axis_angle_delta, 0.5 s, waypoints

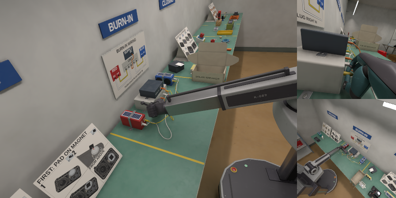R 777 -227 34, 36 -45 -82, -46 -85 26, 0, tips 14 39 103, 19 57 104, 7 32 70, -8 29 64, -17 31 56. Base. Camera 494 674 785, 29 -76 -58, -96 -25 -15

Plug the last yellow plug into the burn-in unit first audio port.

position: -0.9 1.1 1.9; rotation: -0.85 -0.45 -0.28 0.1; gripper: 0.0; thumb: 0.0 -0.3 0.0; index: 0.0 0.3 0.0; middle: 0.0 0.0 0.0; ring: 0.0 0.0 0.0; little: 0.0 0.0 0.0
base: 0.0 0.0 0.0
